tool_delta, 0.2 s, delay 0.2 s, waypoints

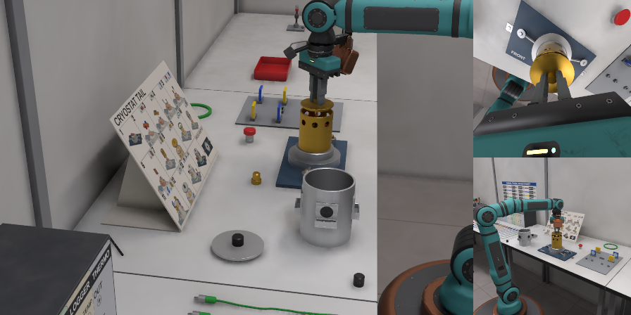R 214 642 1681, 1 100 1, -56 0 83, 17. Camera 827, 0 44 90, 100 -1 0

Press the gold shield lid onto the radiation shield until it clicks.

R501500517500501500483
